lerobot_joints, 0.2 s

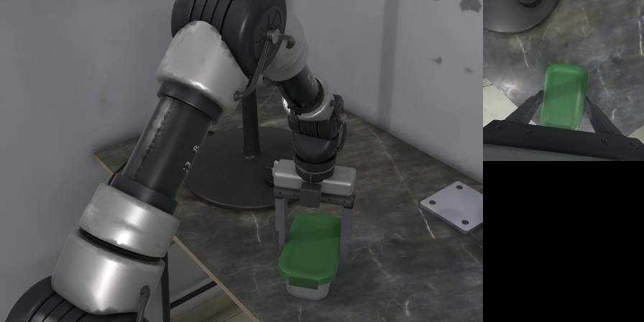R joints -16 42 9 98 -8 40 -10, 497 205 62, 0 2 -100, 62 -78 -1, 97. Torso joints 155. Camera -75 -469 838, 45 70 -55, 82 -57 -6
{"j1.pos": -16.2, "j2.pos": 42.1, "j3.pos": 8.8, "j4.pos": 98.4, "j5.pos": -7.8, "j6.pos": 39.9, "j7.pos": -9.9, "grip.pos": 76, "t1.pos": 155.2}

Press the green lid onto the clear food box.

{"j1.pos": -16.2, "j2.pos": 41.7, "j3.pos": 8.9, "j4.pos": 98.5, "j5.pos": -7.8, "j6.pos": 40.2, "j7.pos": -9.9, "grip.pos": 68, "t1.pos": 155.6}
